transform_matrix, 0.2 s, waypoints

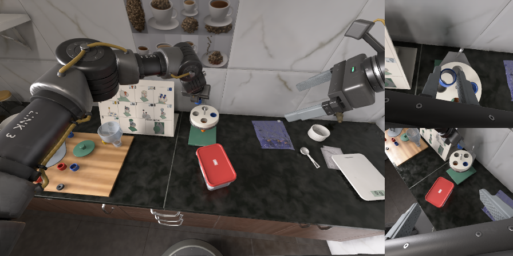R 427 -261 466, 41 49 -77, 83 -55 9, 110. L 713 -38 258, 58 -14 -80, -24 -97 0, 30. Base. Camera 129 -2 707, 66 -1 -75, -1 -100 0
right matrix: 0.375 0.831 0.411 0.427 0.676 -0.548 0.492 -0.261 0.634 0.093 -0.768 0.466; gripper: 0.110
left matrix: 0.776 -0.239 0.584 0.713 -0.194 -0.971 -0.140 -0.038 0.600 -0.005 -0.800 0.258; gripper: 0.030
base: 0.000 0.000 0.000

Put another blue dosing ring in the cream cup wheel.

right matrix: 0.375 0.831 0.410 0.426 0.676 -0.548 0.492 -0.260 0.634 0.093 -0.768 0.466
left matrix: 0.769 -0.282 0.574 0.718 -0.230 -0.959 -0.164 -0.072 0.597 -0.006 -0.802 0.212; gripper: 0.000
base: 0.000 0.000 0.001
